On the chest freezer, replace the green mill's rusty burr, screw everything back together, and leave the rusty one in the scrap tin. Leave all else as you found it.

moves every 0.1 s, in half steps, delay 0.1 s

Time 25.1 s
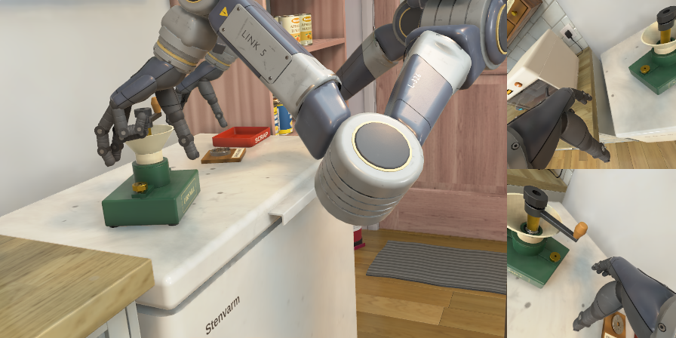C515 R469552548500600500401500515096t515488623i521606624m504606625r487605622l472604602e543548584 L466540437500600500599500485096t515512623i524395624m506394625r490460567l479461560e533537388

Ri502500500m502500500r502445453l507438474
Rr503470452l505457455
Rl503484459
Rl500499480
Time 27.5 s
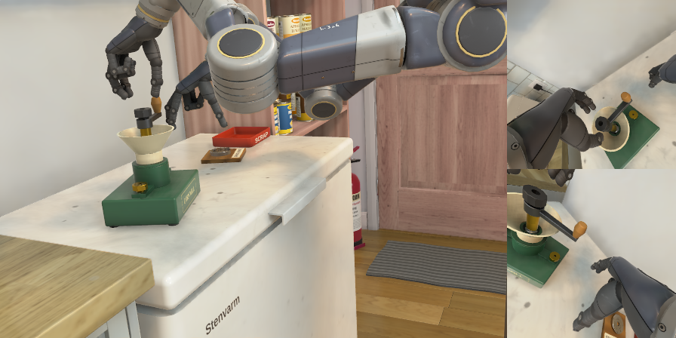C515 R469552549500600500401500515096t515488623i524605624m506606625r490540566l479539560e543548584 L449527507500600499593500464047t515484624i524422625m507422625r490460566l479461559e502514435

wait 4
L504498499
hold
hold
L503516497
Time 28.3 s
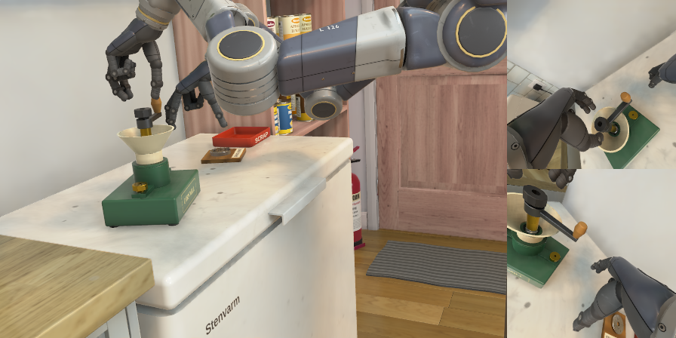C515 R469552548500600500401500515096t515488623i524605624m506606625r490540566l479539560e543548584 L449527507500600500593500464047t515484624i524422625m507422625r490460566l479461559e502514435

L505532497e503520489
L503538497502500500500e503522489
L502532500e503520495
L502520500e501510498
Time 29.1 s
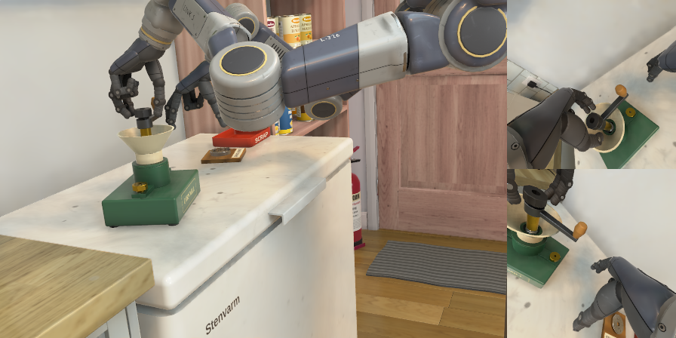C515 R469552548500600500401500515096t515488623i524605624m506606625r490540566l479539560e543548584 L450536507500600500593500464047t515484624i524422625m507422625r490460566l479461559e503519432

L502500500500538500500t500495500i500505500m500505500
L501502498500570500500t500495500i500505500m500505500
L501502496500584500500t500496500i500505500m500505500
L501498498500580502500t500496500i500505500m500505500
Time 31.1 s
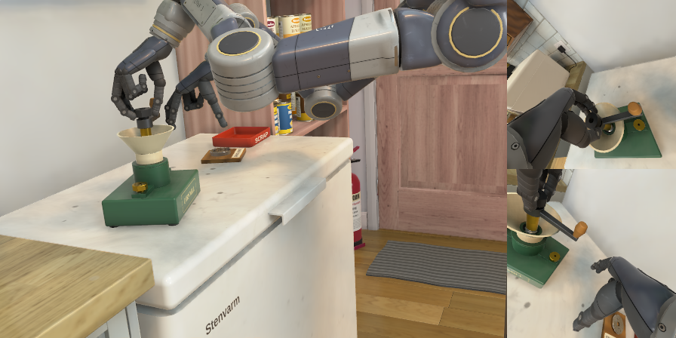C515 R469552549500600500401500515096t515488623i524605624m506606625r490540566l479539560e543548584 L449536507500600500598500520026t515474624i524434625m506433626r490460559l479460554e502515444

Lt500495499i500503499m500503499r500501500
Lt500501500i501500500m500499500r500501501l500501501
Lt500502500i500498500m500498500
Lt500503500i500497500m500497500r500500501
Lt500504500i500496500m500496500
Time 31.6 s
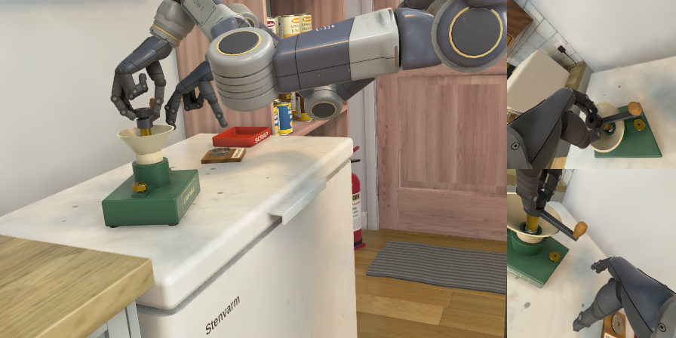C515 R469552549500600500401500515096t515488623i524605624m506606625r490540566l479539560e543548584 L450536507500600499598500520028t516475624i525433625m506432626r490460558l478460553e502515444

Lt500508500i500490500m500491500r500500503l500500502
Li499492500m500493500r500500504l501502503
Lr500501503l501502503
Lr500500502l501501503
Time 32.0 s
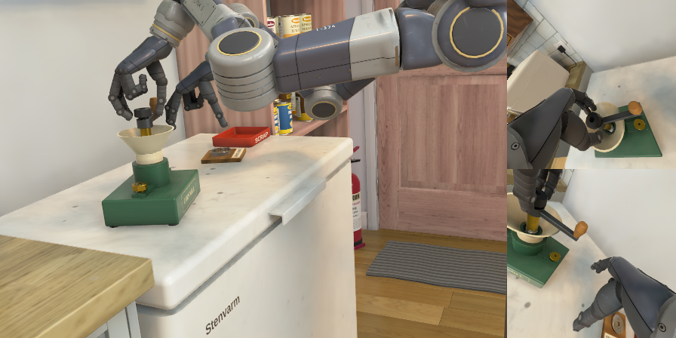C515 R469552548500600500401500515096t515488623i524605624m506606625r490540566l479539560e543548584 L450536507500600500598500519044t515483624i524424625m506423626r491460561l478461555e502515444

Lr500500502
hold
Lr500500502l500500501
L503498497l500500501
L502498500r499500502
L481496515502508500500l500499501
L456494530502518500500r500499501
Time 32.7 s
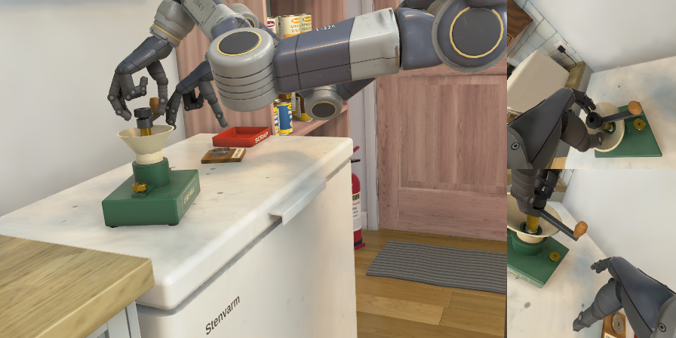C515 R469552548500600500401500515096t515488623i524605624m506606625r490540566l479539560e543548584 L450536507500600500598500519047t515484624i524423625m506422626r490460565l479462559e502515444

L447494519500524502500
L448496499500524502500t500499500
L464498472500522502500t499497500e498498474
L484498452500522502500t497496500e498504449
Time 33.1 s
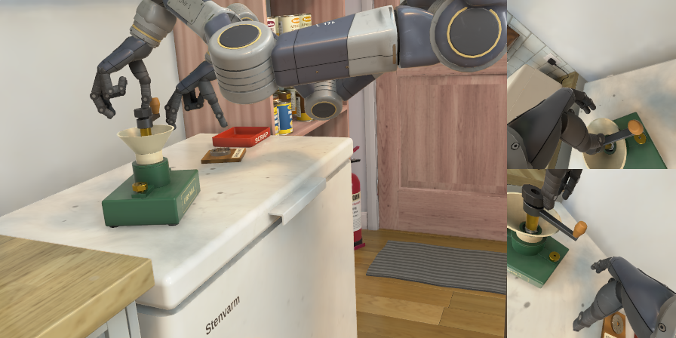C515 R469552549500600500401500515096t515488623i524605624m506606625r490540566l479539560e543548584 L439535511501600500600499503050t517487624i524423625m506422626r490460566l479461559e502512448

L514500449500522500500
L542502461500524500500t492504500
L556502492500526500500t495508500
L555498523500524500500t498508500
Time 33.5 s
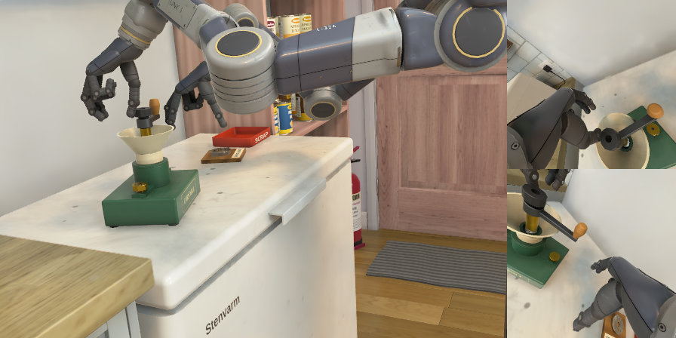C515 R469552548500600500401500515096t515488623i524605624m506606625r490540566l479539560e543548584 L440535502500600500599500487040t514478624i524423625m506422626r490460566l479461559e502515436

L532498546500522500500t501504500
L508500558500522500500
L479500547500518500500t503499500
L459498527500514500500t504497500
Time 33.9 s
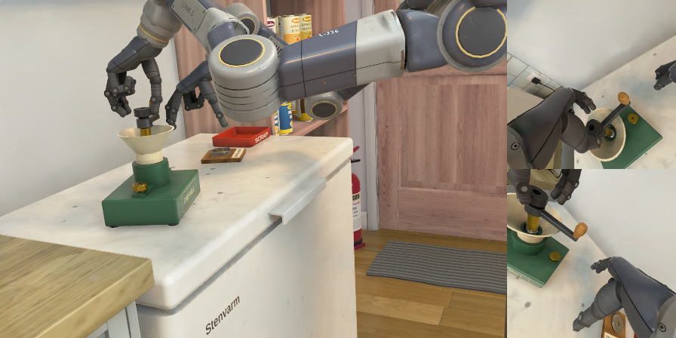C515 R469552548500600500401500515096t515488623i524605624m506606625r490540566l479539560e543548584 L447535511500600500595500470050t512487624i524423625m506422626r490460566l479461559e503517438

L454498497500508500500t502495500
L459498469t500494500
L483498447t497496500e500500467
L510500440t495500500e502510450
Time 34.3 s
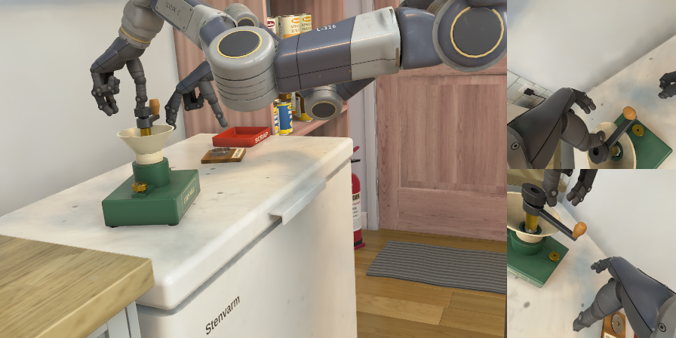C515 R469552549500600500401500515096t515488623i524605624m506606625r490540566l479539560e543548584 L438535513500600500593500463044t520482624i524423625m506422626r490460566l479461559e502514442

L536502454t494505501e504518451
L554502478t496509501
L552498512t499509501
L538498538t501507501
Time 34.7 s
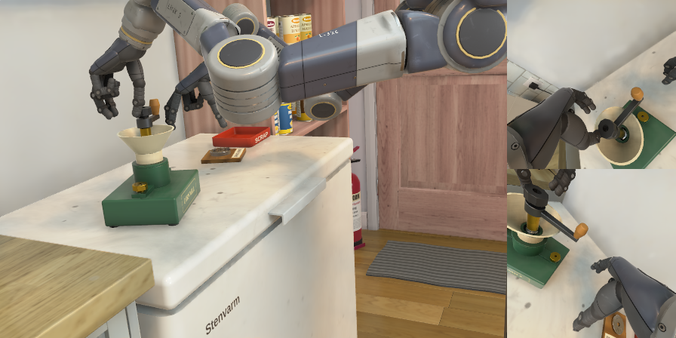C515 R469552548500600500401500515096t515488623i524605624m506606625r490540566l479539560e543548584 L443535504500600500593500463042t513480624i524423625m506422626r490460566l479461559e503517433

L510500549
L483498548t503502500
L461498526t502498499
L452498500
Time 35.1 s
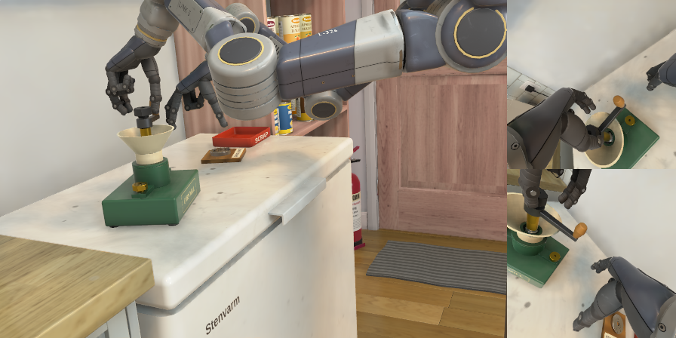C515 R469552549500600500401500515096t515488623i524605624m506606625r490540566l479539560e543548584 L446535513500600500593500463052t513489625i524423625m506422626r490460566l479461559e502516440

L460498471t500494499
L475498451t496495500
L504500441e502508452
L532502447t494504501
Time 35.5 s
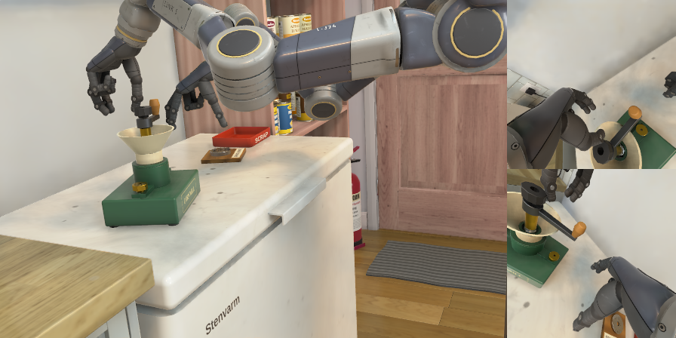C515 R469552549500600500401500515096t515488623i524605624m506606625r490540566l479539560e543548584 L438534512500600500593500463043t520481624i524423625m506422626r490460566l479461559e502514441

L551502475t496508501
L558500508t499508501
L540498535t500506500
L515498550t502504500
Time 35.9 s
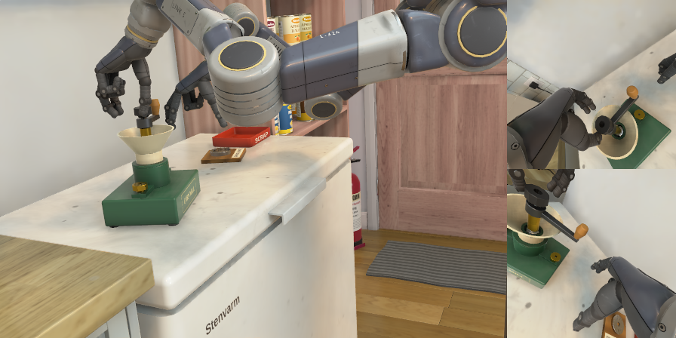C515 R469552548500600500401500515096t515488623i524605624m506606625r490540566l479539560e543548584 L446534505500600500593500463046t512483624i524423625m506422626r490460566l479461559e503518433

L486498545t502500500
L465498532t503497500
L453498503t503495500
L455498476t501494500
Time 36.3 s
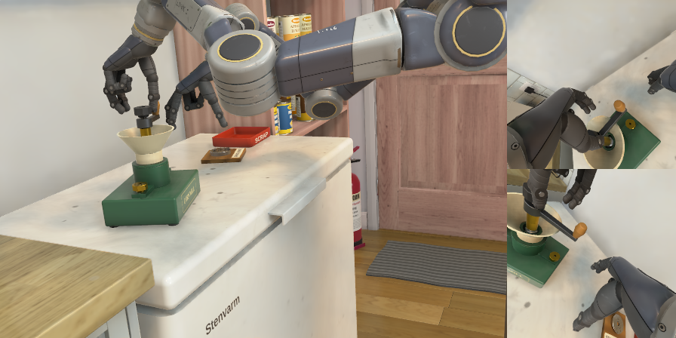C515 R469552549500600500401500515096t515488623i524605624m506606625r490540566l479539560e543548584 L444534515500600500593499463052t515489625i524423625m506422626r490460566l479461559e502515442

L474500453t497495499
L499500440e501508454
L528500448t494503500e503514448
L550502469t495508501e504518460
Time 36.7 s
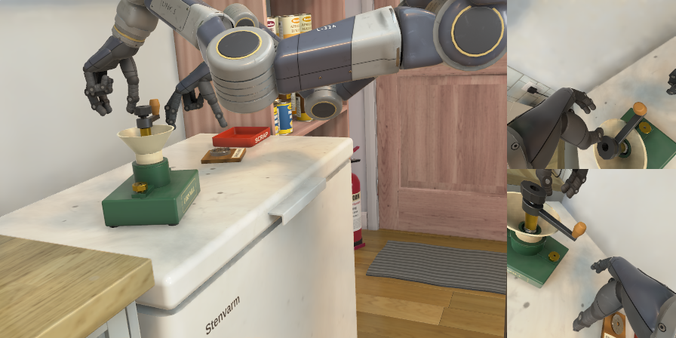C515 R469552549500600500401500515096t515488623i524605624m506606625r490540566l479539560e543548584 L437534508500600500593500463039t517476623i524423625m506422626r490460566l479461559e502514438

L554500503t498509501
L545498530t500507501
L520500548t502505500
L492500549t502502500
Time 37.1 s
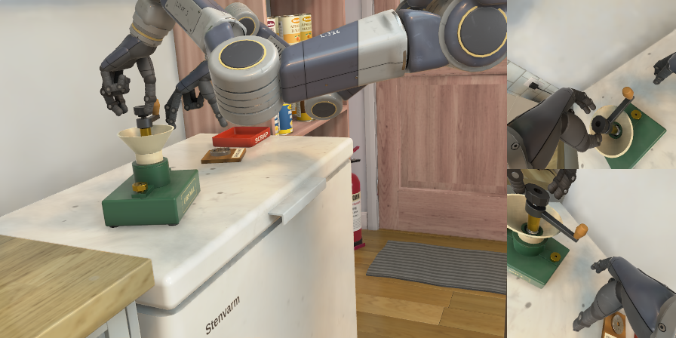C515 R469552548500600500401500515096t515488623i524605624m506606625r490540566l479539560e543548584 L447534507500600500593500463048t512485624i524423625m506422626r490460566l479461559e503517434

L467498533t502499500
L453498510t502496500
L456498480t501494500
L468498456t498494500
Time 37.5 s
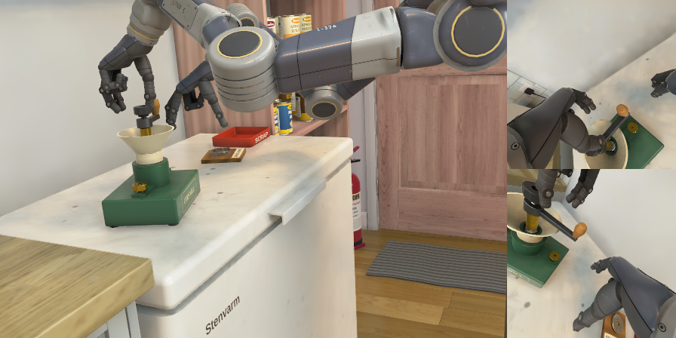C515 R469552549500600500401500515096t515488623i524605624m506606625r490540566l479539560e543548584 L441534515501600500593499463051t518489624i524423625m506422626r490460566l479461559e502514443

L496498441t495498500e501508456
L523500443t493502500e503512446
L547502466t494508501
L559500496t498509501
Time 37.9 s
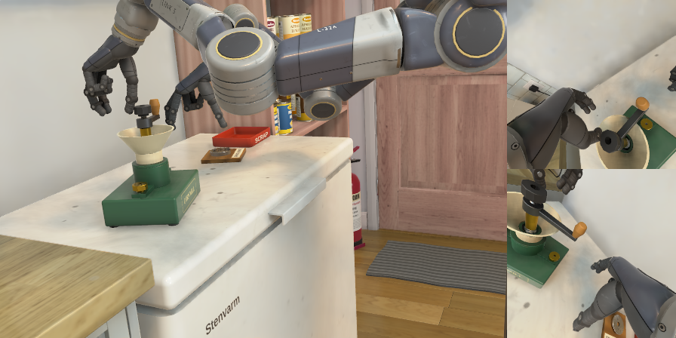C515 R469552549500600500401500515096t515488623i524605624m506606625r490540566l479539560e543548584 L439534506500600500593500464039t515477624i524423625m506422626r490460566l479461559e502515436

L546498526t500507500
L524498546t501504500
L494500549t502500500
L470500538
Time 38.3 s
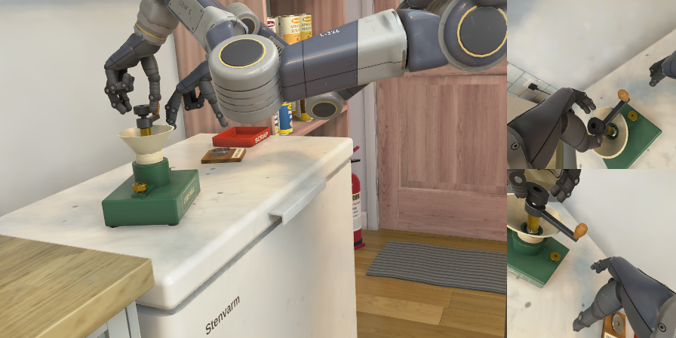C515 R469552548500600500401500515096t515488623i524605624m506606625r490540566l479539560e543548584 L447534508500600500593500463049t512486624i524423625m506422626r490460566l479461559e503517436

L458498513t502495500
L453498485t501494500
L467500461
L490500443t496499500e500506461
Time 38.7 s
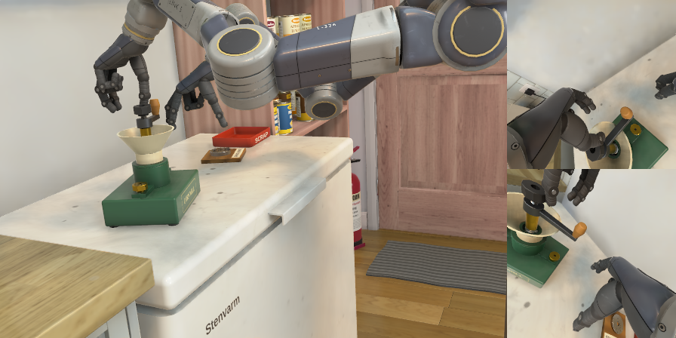C515 R469552549500600500401500515096t515488623i524605624m506606625r490540566l479539560e543548584 L439533514500600500593500463045t519483624i524423625m506422626r490460566l479461559e502514443

L520498448t496503500e502514452
L544498462t498506500e505518453
L558500492t500506500
L562502515t501504500
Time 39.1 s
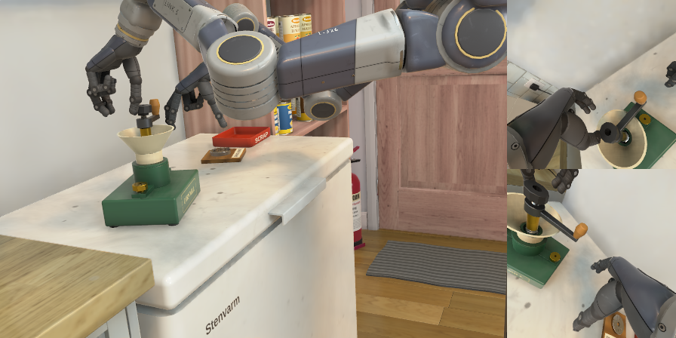C515 R469552548500600500401500515096t515488623i524605624m506606625r490540566l479539560e543548584 L441533504500600500593500463044t513481624i524423625m506422626r490460566l479461559e503516434

L539502517t501501500
L514500505
hold
hold
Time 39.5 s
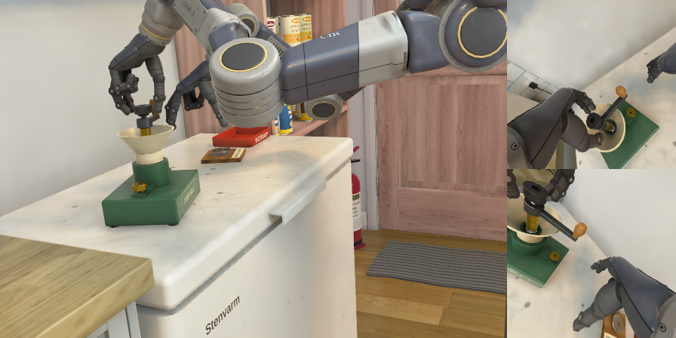C515 R469552549500600500401500515096t515488623i524605624m506606625r490540566l479539560e543548584 L450534507500600500593500463047t514484624i524423625m506422626r490460566l479461559e503518433

L501500498500536500500t501497500i500503500m500504499
L502500500500574500500t501495500i500505500m500506499
L501500498500586500500
L502500500502582500500t500496500i500505500m500505500e501500498
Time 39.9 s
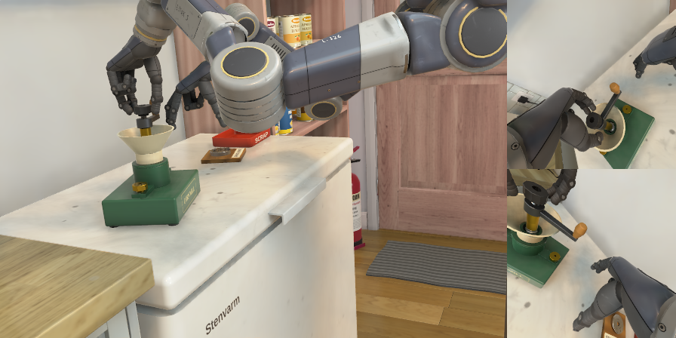C515 R469552549500600500401500515096t515488623i524605624m506606625r490540566l479539560e543548584 L450534507500600500580500440042t515482624i524425625m506426625r490460566l479461559e504520430

L502498500502550501500t500496500i500504500m500504500
L501496498500518502500i500504500m500504500
Lt500496500i500504500m500504500
L504500499500492500500t500496500i500504500m500504500
